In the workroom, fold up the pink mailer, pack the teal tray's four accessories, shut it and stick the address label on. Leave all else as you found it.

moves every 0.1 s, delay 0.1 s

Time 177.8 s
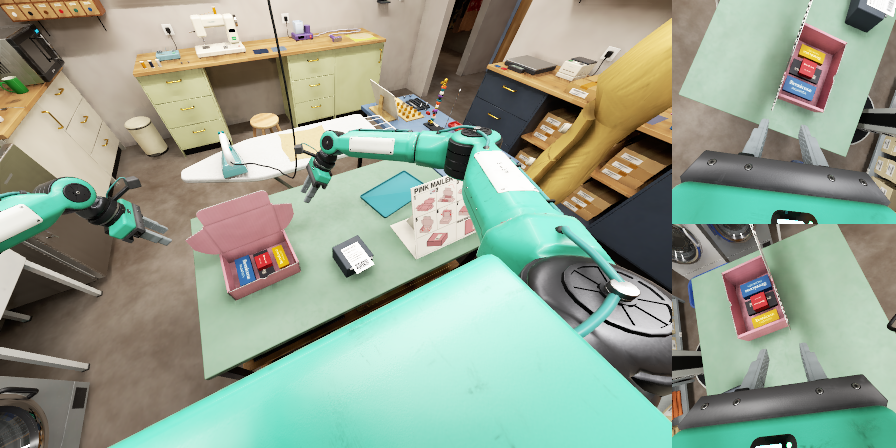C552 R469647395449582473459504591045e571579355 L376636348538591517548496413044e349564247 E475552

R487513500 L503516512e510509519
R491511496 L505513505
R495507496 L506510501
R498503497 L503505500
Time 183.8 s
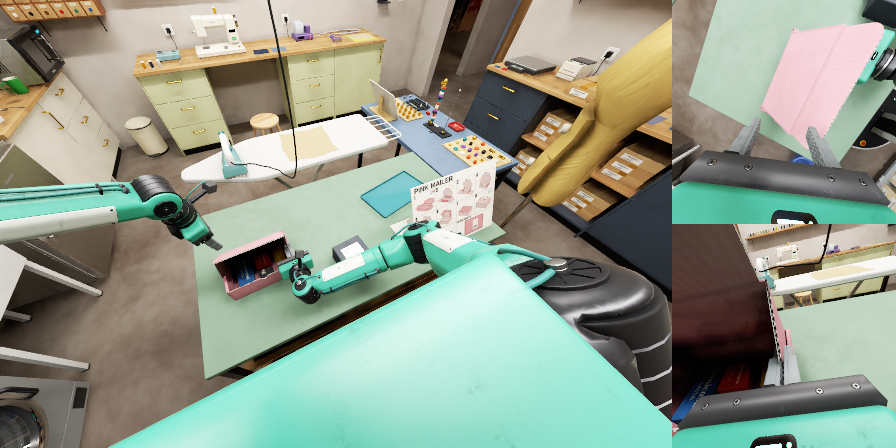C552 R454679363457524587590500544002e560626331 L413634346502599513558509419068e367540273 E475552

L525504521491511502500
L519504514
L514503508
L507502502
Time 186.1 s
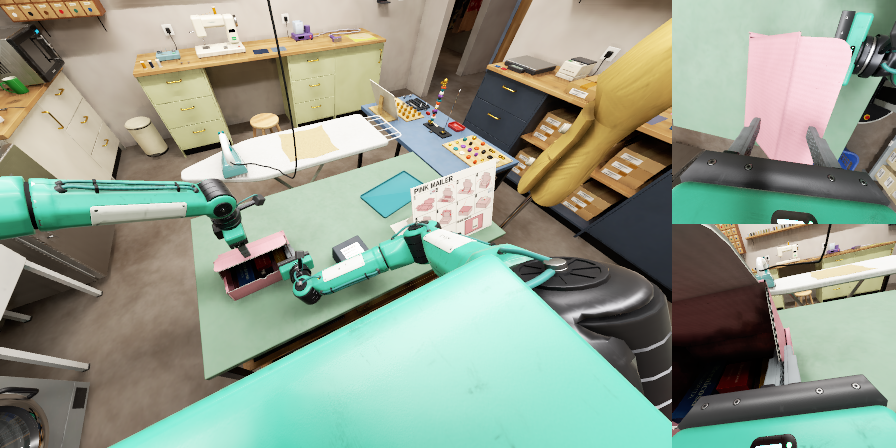C552 R454680363457524587590500544002e560626331 L429650343493599512546514412067e376544283 E475552

L503526495510500505500e499521502
L500525501511500505500e499525502
L497523505510500505492e500525502
L495520508507500504500e501522502
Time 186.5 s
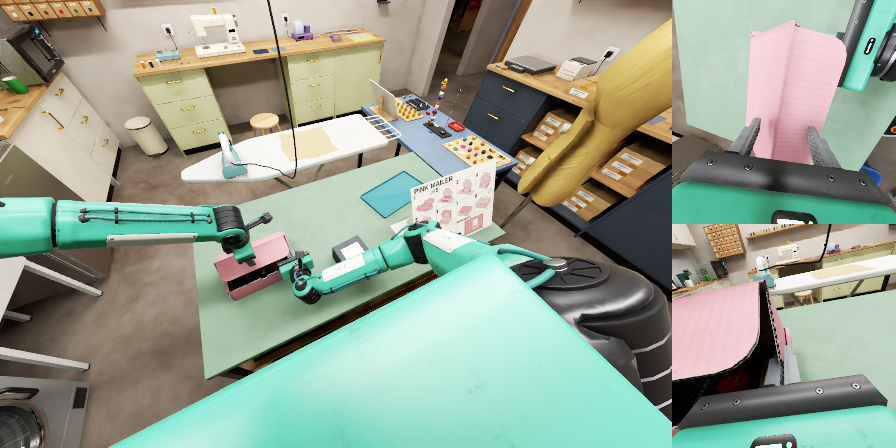C552 R455681363457524587590500544002e560627331 L430658343487596524544528415061e376552283 E475552

L492520512503500502489
L493516512500500500500
L494513510498500499495
L496509506500500500500
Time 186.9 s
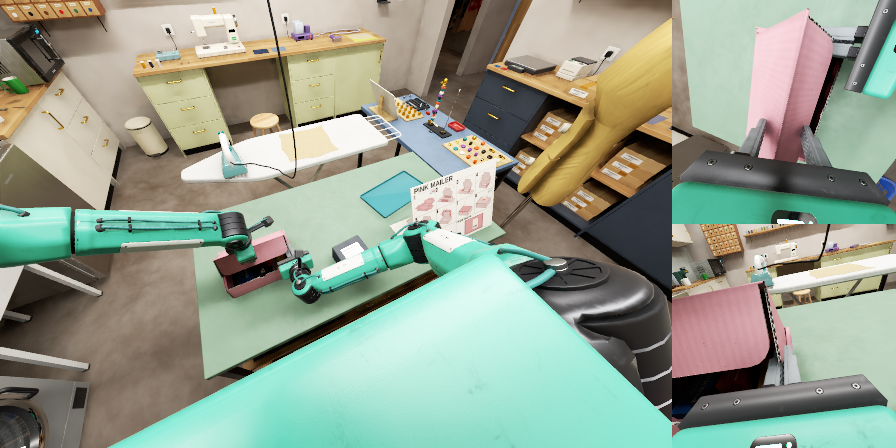C552 R454680363458525587590499543002e560626331 L427664348486596526544529415048e376557284 E475552

R500496497500499500515 L497506503502500501500
R503495491498499500500 L498504501502500501500
R507495485494499498507 L499502500
R512494477487500494500e513492506
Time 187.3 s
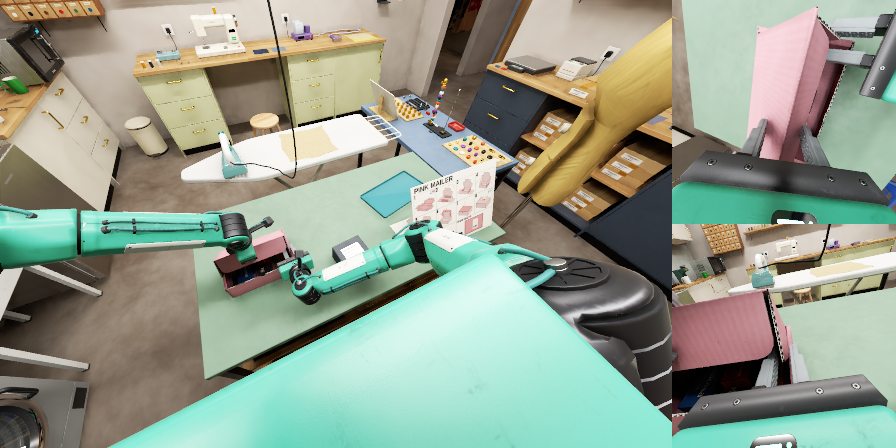C552 R456679360458530586590500544021e562626332 L427665349485595528543532416048e377558284 E475552

R516491471481500490500e515488509
R521491476476500487500e517483512
R527494485472500486500e520477515
R540497504469500484500e531470517 L500503498502499501500
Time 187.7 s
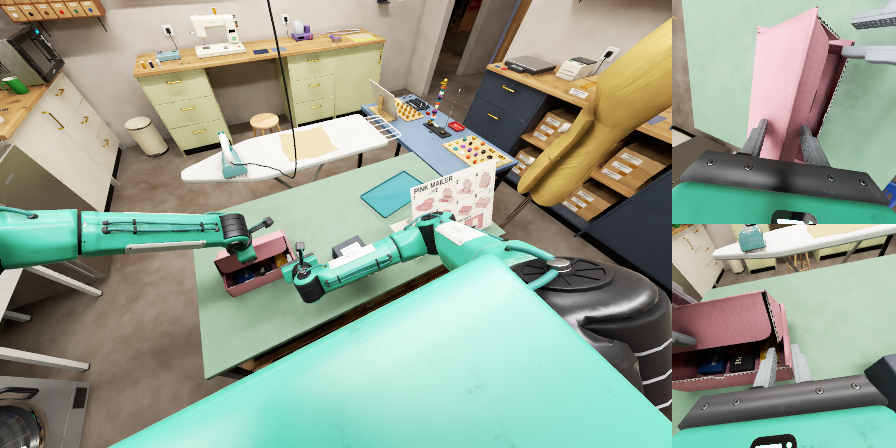C552 R467676350468569565590500544021e570619337 L427665349485595529543532416048e377558285 E475552

R549499519468500483500e540474509 L501506497505499503500e498512498
R535498516478500489500e529486501 L502510495509500505500e496522496
R513498505491500496500 L503513493513500507500e499525497
L503518491517500509500e501532497
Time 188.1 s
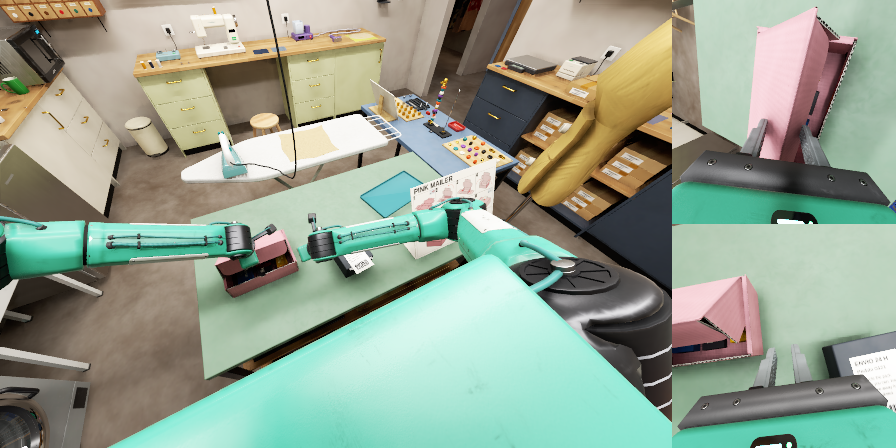C552 R478675355478587544590500544021e581612338 L427669347479589540541545421048e375565283 E475552

R499499499500500500500 L503522490520500510500e502547493
R500500499 L503520492517499508500e503545492
L502515494511499505504e505528496
L502509494495500497500
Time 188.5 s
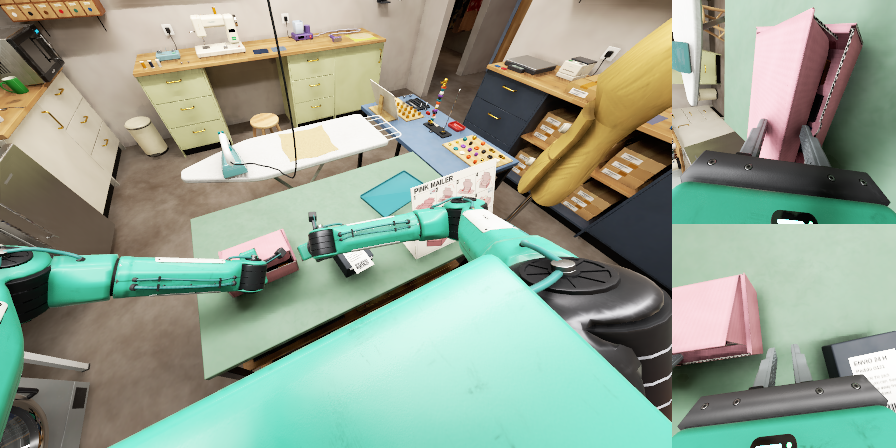C552 R479675356478587544590500544021e582612338 L429677344469574559534567434053e377581281 E475552

L502505492477500489509
L502503491469500485500
L504502490469499484508
L504504490474499486500
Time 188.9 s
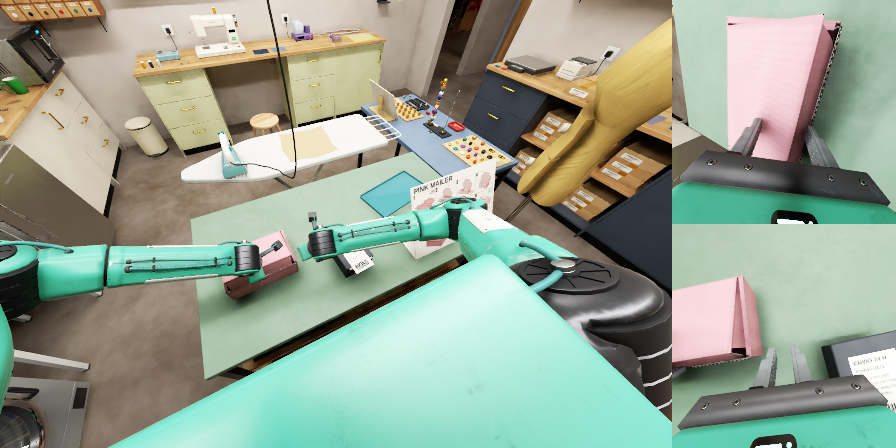C552 R479675355478587544590500544021e582612338 L430679340486596525544529415070e375574281 E475552

L504507491479500488500
L503509493484500492500
L502509496490500495500
L501507498495500497500
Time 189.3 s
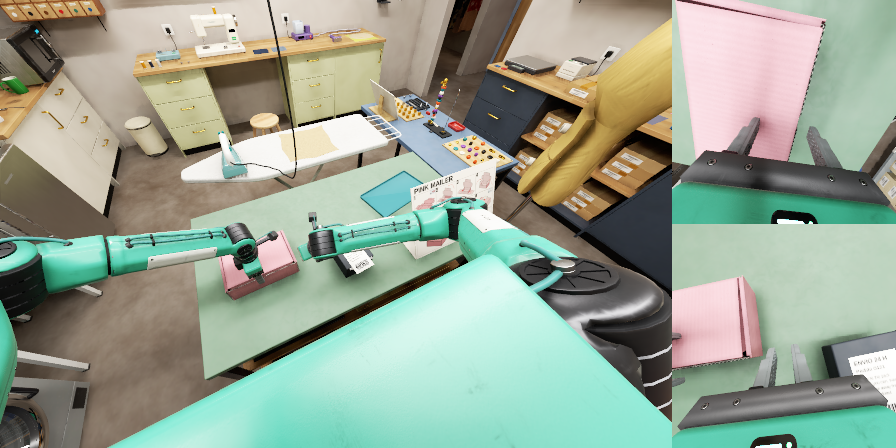C552 R479675355478587544590500544021e582612338 L432682338499600502546502411070e377576282 E475552

L500505498
R500499499 L500503498
hold
hold
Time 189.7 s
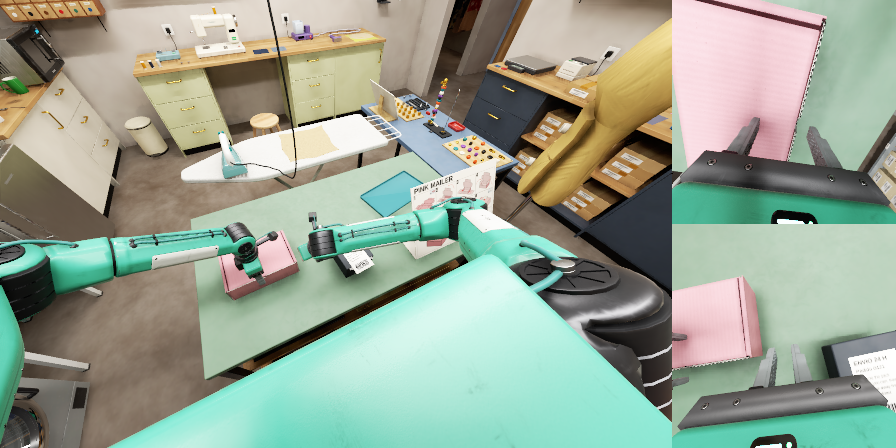C552 R479675355478587544590500544021e582612338 L432683338500600501546501411070e377577282 E475552

R511487495505492495500 L500486499e499490502
R523477490511484490503 L498471498e494480500
R533482486515478486500 L487462493e483475490
R539493483518474483503 L475463488499500500478e477475483
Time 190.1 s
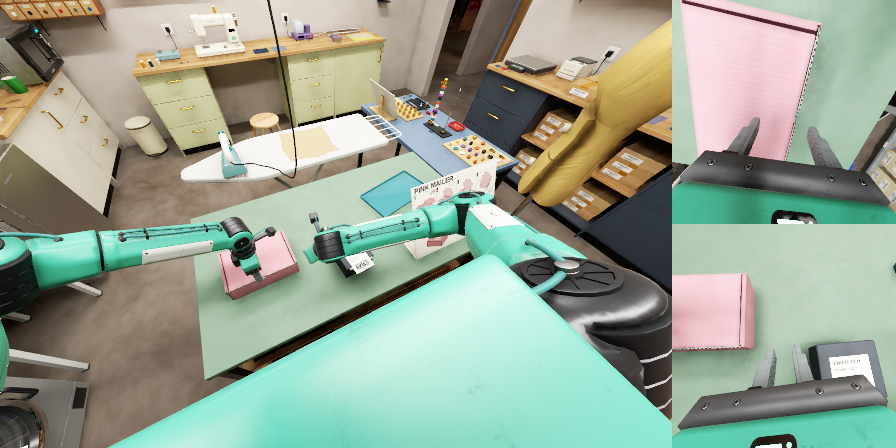C552 R487669352479583551577481561024e588605339 L429673337500600501546501411070e373570280 E475552

R540497483519472482500 L466476498
R539498483519472482503 L463492511500501500461
R539499484519473483500 L461499519
R540499483519473483500e530481490 L462500519500500500482
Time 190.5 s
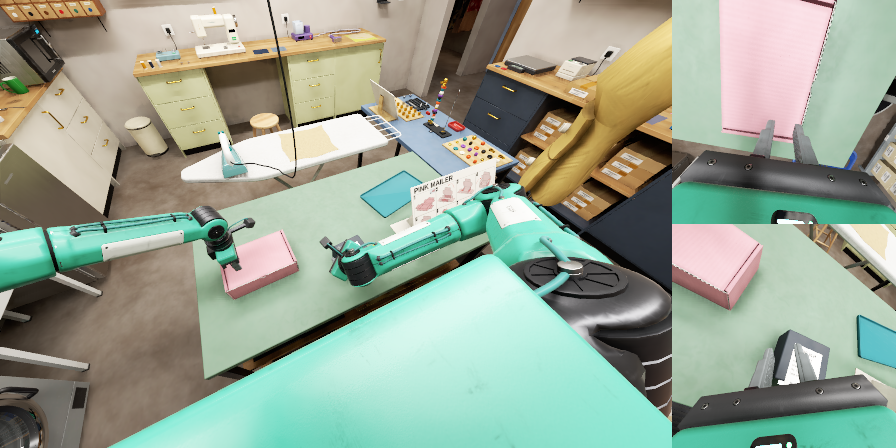C552 R507668344474571566531441575029e602598336 L412667342500600500545500411015e367566274 E475552

R539498482519472482500 L466498516500500500500
R538498481519472482504 L471498513500501500492
R538502481519473483500 L478500509
R535507482517474484500 L485499506
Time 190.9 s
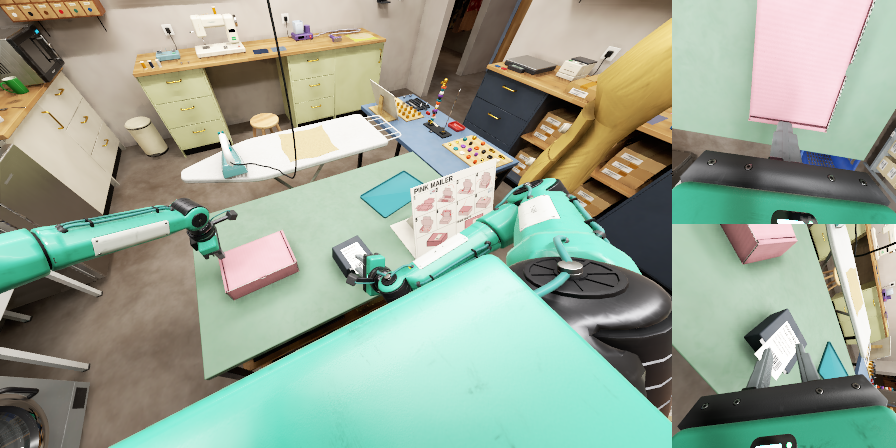C552 R524668336462560571482420558033e617590330 L400667347500600500545500411000e365567273 E475552

R527516486511484490500e515492490 L493499503
R518523491505494496500
R508522496501499499500 L499500500
R503517498
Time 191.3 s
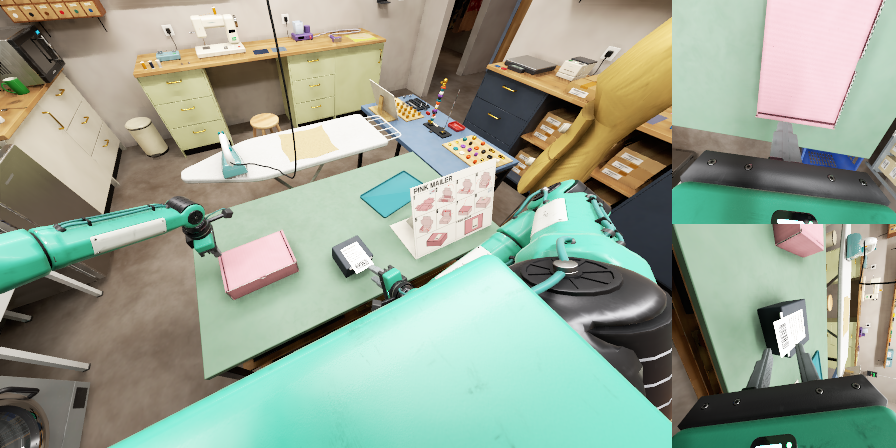C552 R531677333459557571471418549033e620590326 L399667348500600500545500411000e365568273 E475552

R500508498
R500502498
R500499499
hold
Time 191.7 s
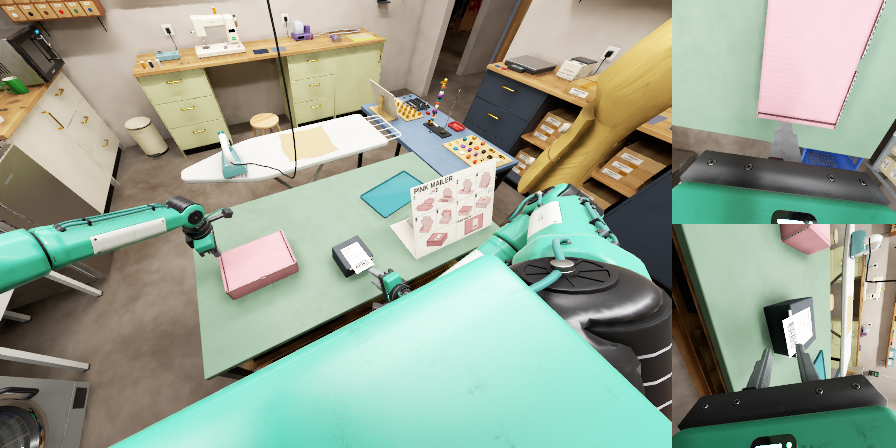C552 R531679333459557571471418550033e620591326 L399667348500600500545500411000e365568273 E475552

hold
hold
R499499499
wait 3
R496507506500500500504
R493514514
